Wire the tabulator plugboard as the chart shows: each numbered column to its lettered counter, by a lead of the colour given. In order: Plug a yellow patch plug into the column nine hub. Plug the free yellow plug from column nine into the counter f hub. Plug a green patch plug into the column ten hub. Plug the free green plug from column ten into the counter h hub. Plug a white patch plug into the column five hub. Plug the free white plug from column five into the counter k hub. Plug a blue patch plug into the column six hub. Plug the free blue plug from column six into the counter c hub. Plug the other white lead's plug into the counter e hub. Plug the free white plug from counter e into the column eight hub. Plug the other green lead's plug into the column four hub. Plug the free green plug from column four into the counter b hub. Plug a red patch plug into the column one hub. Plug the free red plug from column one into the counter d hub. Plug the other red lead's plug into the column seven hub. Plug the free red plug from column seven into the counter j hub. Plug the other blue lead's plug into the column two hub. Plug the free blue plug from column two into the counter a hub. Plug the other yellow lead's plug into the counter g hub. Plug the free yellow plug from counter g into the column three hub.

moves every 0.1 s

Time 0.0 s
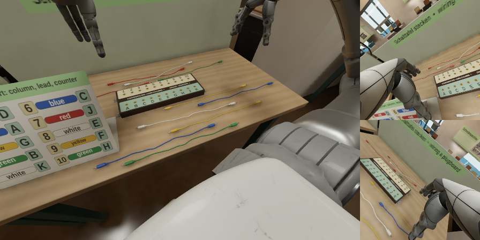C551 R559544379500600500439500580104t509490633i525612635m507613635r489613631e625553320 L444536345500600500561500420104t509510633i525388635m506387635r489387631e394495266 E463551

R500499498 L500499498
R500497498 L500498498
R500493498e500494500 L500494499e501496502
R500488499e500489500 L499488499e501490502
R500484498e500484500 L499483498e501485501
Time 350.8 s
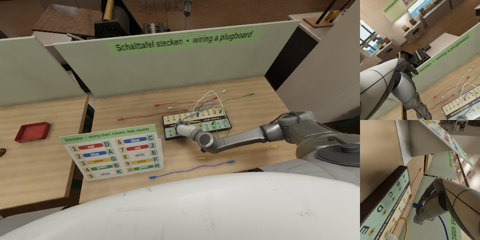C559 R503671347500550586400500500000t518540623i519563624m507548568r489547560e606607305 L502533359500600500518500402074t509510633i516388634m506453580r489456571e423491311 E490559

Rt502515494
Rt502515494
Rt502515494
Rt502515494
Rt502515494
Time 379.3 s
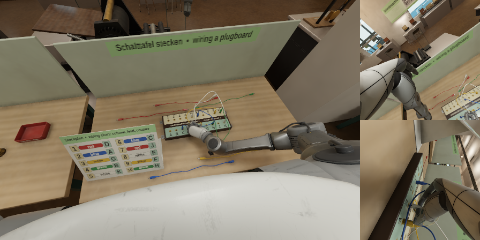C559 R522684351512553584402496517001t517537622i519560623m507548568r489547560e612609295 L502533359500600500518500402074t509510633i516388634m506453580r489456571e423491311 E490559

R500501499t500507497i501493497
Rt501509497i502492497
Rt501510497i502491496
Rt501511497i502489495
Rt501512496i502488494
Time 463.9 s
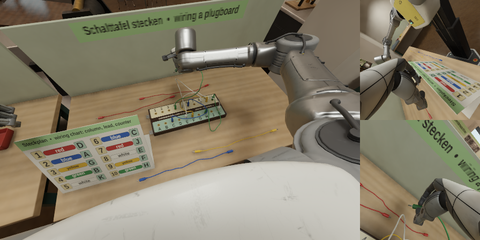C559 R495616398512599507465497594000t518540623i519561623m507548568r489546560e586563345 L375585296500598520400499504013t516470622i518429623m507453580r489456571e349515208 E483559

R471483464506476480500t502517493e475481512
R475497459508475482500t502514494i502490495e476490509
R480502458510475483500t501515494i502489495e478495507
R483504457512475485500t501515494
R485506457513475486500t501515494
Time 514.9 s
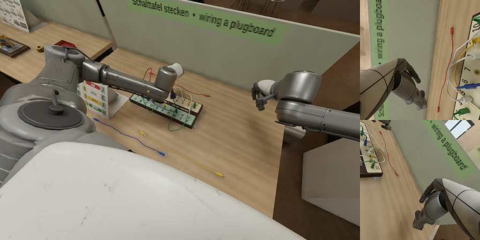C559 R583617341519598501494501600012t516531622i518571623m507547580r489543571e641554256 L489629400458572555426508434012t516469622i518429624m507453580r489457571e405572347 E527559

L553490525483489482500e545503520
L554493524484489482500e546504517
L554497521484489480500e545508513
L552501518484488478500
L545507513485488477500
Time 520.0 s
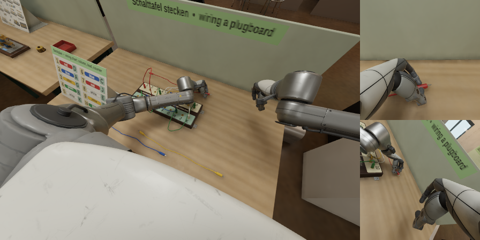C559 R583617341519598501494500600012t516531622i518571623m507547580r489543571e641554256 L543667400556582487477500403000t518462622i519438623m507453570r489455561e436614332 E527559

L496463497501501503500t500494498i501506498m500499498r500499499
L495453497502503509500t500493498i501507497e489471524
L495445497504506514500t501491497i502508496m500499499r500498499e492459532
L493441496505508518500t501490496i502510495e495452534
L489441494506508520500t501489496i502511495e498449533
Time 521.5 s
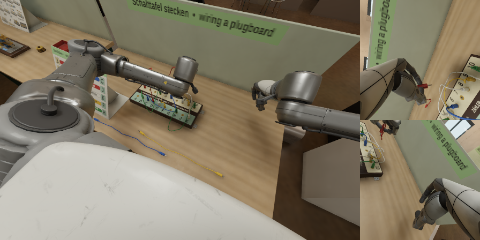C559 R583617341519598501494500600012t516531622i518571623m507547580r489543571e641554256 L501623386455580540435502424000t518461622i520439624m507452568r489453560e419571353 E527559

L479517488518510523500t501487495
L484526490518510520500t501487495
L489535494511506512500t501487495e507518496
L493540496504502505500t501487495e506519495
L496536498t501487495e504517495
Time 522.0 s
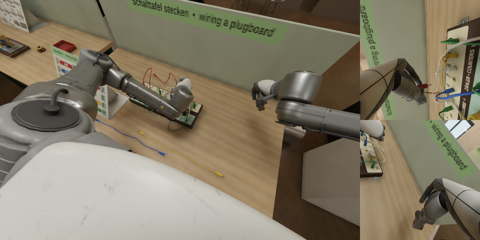C559 R583617341519598501494500600012t516531622i518571623m507547580r489543571e641554256 L494638384444558560427500432000t518461622i519439624m507452568r489453560e421579351 E527559

L498527498t501489496i502511495m500499499
L499514499t501491497i502509496
Lt500495498i501505497
Lt500495498i501506497
Lt500495498
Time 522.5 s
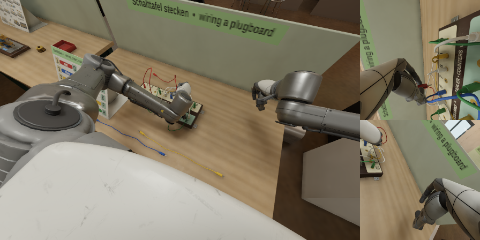C559 R583616341519598501494500600012t516531622i518571623m507547580r489543571e641554256 L494644384445558560427500432001t518461622i519438624m507451567r489453560e422583350 E527559

Lt500494498
hold
hold
hold
hold
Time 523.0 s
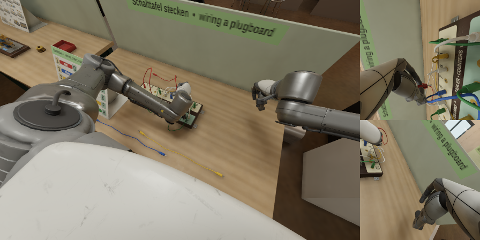C559 R583616341519598501494500600012t516531622i518571623m507547580r489543571e641554256 L494644384445558560427500432001t518461622i519438624m507451567r489453560e422583350 E527559

hold
hold
L500507499502500500500
L499515499504500499500
L499518498505500499500
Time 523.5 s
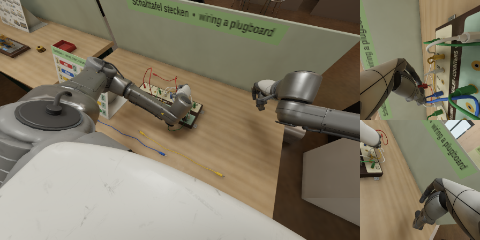C559 R583616341519598501494500600012t516531622i518571623m507547580r489543571e641554256 L494648384445556562427503432001t518461622i519438624m507451567r489453560e422585349 E527559

L499516499505500499500
L499515499
L499514499502501499500e504506498
L500510499
L500507499
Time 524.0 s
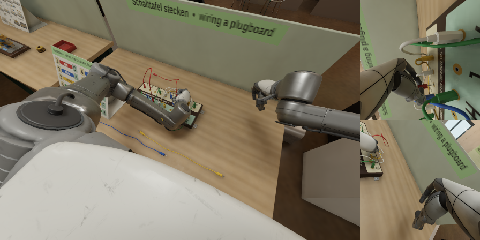C559 R583616341519598501494500600012t516531622i518571623m507547580r489543571e641554256 L494655384446554565426507433001t518461622i519438624m507451567r489453560e424590347 E527559

L500506499
L499505499
L499504499
hold
L500502499t500493498i501508497
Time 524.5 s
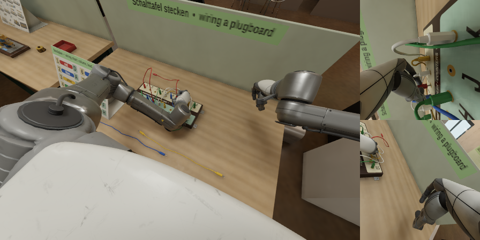C559 R583616341519598501494500600012t516531622i518571623m507547580r489543571e641554256 L494657384446554565426507433001t518461622i519438624m507451567r489453560e424591347 E527559

Lt500492498i501509496
Lt501490497i502510495
Lt501488496i502511494
Lt501485494i503515492m500501501
L498502500t502479491i504520488r500501500
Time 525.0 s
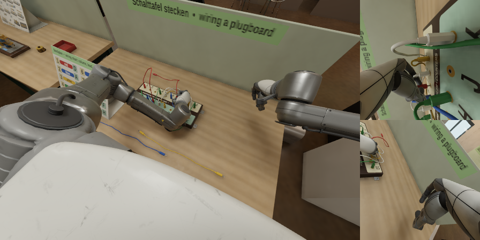C559 R583616342519598501494500600012t516531622i518571623m507547580r489543571e641554256 L494657384446554565426507433000t518461622i519439623m507452568r489453560e425592347 E527559

L499503500t502478491
L499505499t502478491i504520488
L499507499t503478490
L499507500t503478490
L499509500t502478490
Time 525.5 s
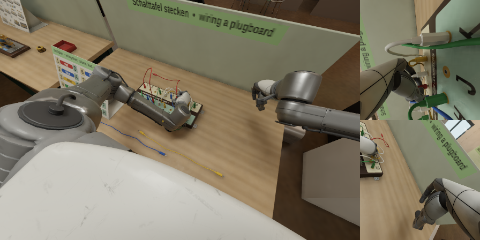C559 R583616342519598501494500600012t516531622i518571623m507547580r489543571e641554257 L494659384446554565426507433000t518461622i519440623m507452568r489454560e425593346 E527559

L499510500t502478490
L499510500t502478490
L498507500t502478490
L498506500t502477490
L499503500t502478490
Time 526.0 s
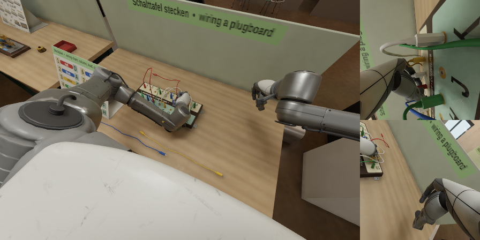C559 R583616342519598501494500600012t516531622i518571623m507547580r489543571e641554257 L494660385447554565426508433000t518461622i519440623m507452568r489454560e425593346 E527559

L499500500t502478490
L499499500t502478490
Lt502478490
Lt502478490
Lt502478490
Lt502478490
Lt501485493i502513492m500500502r500501502
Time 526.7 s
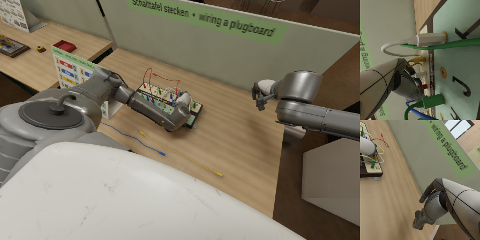C559 R583616342519598501494500600012t516531622i518571623m507547580r489543571e641554256 L494660384446554565426507433000t518461622i519440623m507452568r489454560e425593346 E527559

Lt500498498i500500498m500501507r500503506
Lt499507500i499491501m500501510r500501508
Lt499508500i499489501m500500506r500500507
Lt499508501i499490502m500500504r500500505
Lt499504501i499494501m500500503r500501503
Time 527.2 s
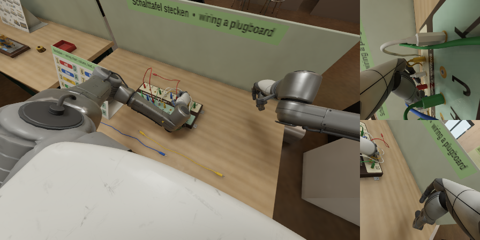C559 R583616341519598501494500600012t516531622i518571623m507547580r489543571e641554256 L494660384446554565426507433013t516470622i518428624m507453578r489456570e425593345 E527559

Lt500501500i499496500
L499499499t500499500i499498500
L500494498
L501487497i500501500e503494504
L503480496i500502500e503490506
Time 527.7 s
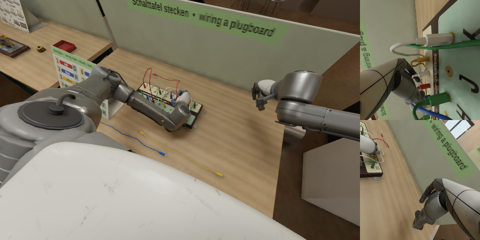C559 R583616341519598501494500600012t516531622i518571623m507547580r489543571e641554256 L494656383446554565426507433014t516469622i517426624m507453580r489457571e425592346 E527559

L503475496i500503500
L502469496
L501465497i500502500
L500466498e499485507
L501471499e501486507
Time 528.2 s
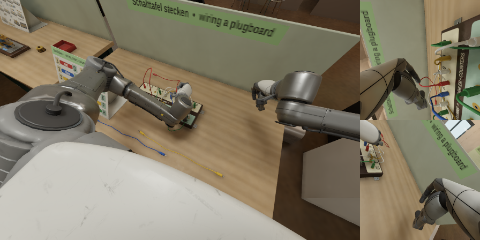C559 R583617341519598501494500600012t516531622i518571623m507547580r489543571e641554256 L495640382447554565426507433012t516469622i518429624m507453580r489457571e423585349 E527559

L500483499
L500494499
hold
hold
hold
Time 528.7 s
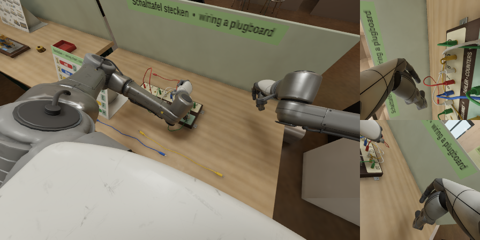C559 R583616341519598501494500600012t516531622i518571623m507547580r489543571e641554256 L495637382446554565426507433012t516469622i518429624m507453580r489457571e422583350 E527559

hold
hold
L499500499
hold
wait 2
L499490499495499496500
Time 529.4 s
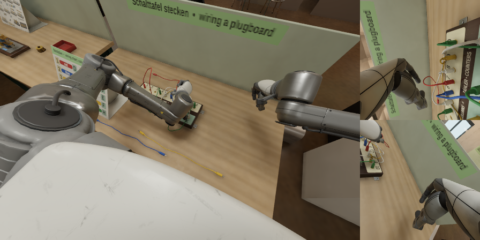C559 R583616341519598501494500600012t516531622i518571623m507547580r489543571e641554256 L495638382446555564426507433012t516469622i518429624m507453580r489457571e422583350 E527559

L499480500490499492500
L498476500486499488500
L497478500483499486500
L497484500482500486500e475473498
L498489501483500487500
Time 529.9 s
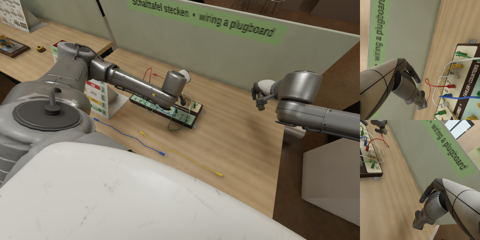C559 R583616341519598501494500600012t516531622i518571623m507547580r489543571e641554256 L495629382461581544429503430012t516469622i518429624m507453580r489457571e411572350 E527559

L498493501485500490500
L499494500488500492500
L499496500494500495500
hold
hold
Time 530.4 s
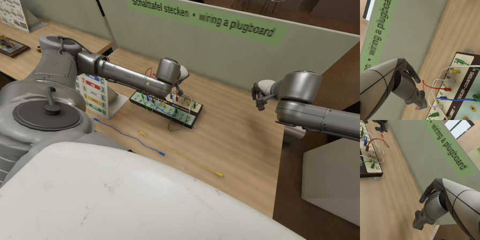C559 R583617341519598501494500600012t516531622i518571623m507547580r489543571e641554256 L494628382469590532429500430012t516469622i518429624m507453580r489457571e404566348 E527559

L500499499500500500500
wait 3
B500504500
B500511500
B500519500
B500526500
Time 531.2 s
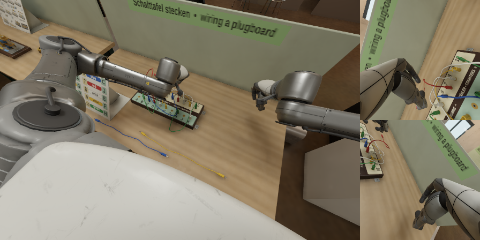C559 R582617342519598501494500600012t516531622i518571623m507547580r489543571e640554257 L494627382469589532429500430012t516469622i518429624m507453580r489457571e403566349 E527559

B500534500
B500541500
B501547500
B501552500
B500557500
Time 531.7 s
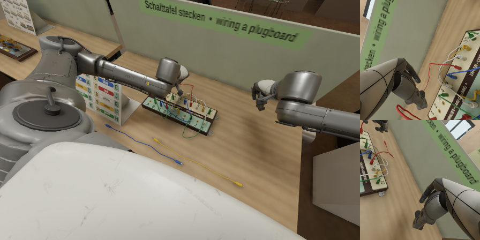C559 R583617341519598501494500600012t516531622i518571623m507547580r489543571e640554256 L494627382469590532429500430012t516469622i518429624m507453580r489457571e404566348 E527559

B500562500
B501566500
B501569500
B500570500
B500571500
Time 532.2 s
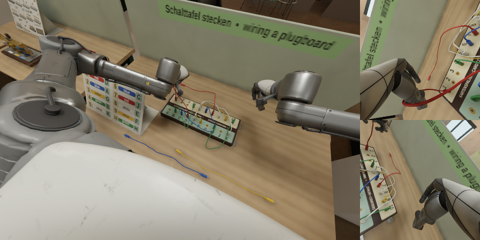C559 R583617341519598501494501600012t516531622i518571623m507547580r489543571e641554256 L494628382469590532429500430012t516469622i518429624m507453580r489457571e404566348 E527559

B500571500
B501570500
Lt500501500 B501569500
Lt499504500 B500566500
B500562500
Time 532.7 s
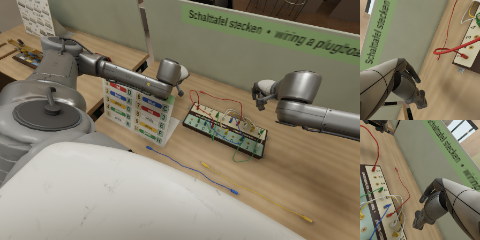C559 R583617341519598501494501600012t516531622i518571623m507547580r489543571e640554256 L494628382468589532429501429012t517469622i518429624m507453580r489457571e404566348 E527559

B500558500
B500553500
B501547500
B501541500
B500534500
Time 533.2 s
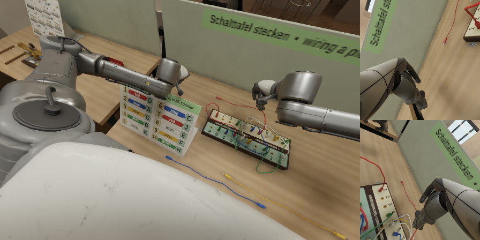C559 R583617341519598501494501600012t516531622i518571623m507547580r489543571e641554255 L495628382469590532429500430012t516470622i518429624m507453580r489457571e405566348 E527559

B500527500
L501498497 B500519500
B500512500
hold
hold
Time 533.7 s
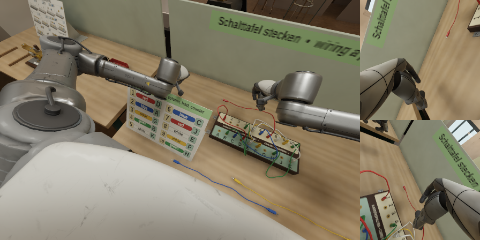C559 R583616341519598501494501600012t516531622i518571623m507547580r489543571e642554255 L495628382469590532429500430012t516470622i518429624m507453580r489457571e405566348 E527559

hold
hold
hold
hold
hold
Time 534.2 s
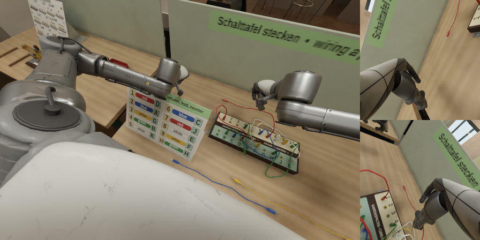C559 R583616341519598501494500600012t516531622i518571623m507547580r489543571e641554256 L495628382469590532429500430012t516470622i518429624m507453580r489457571e404566348 E527559

hold
hold
E488500
E462500
E428500
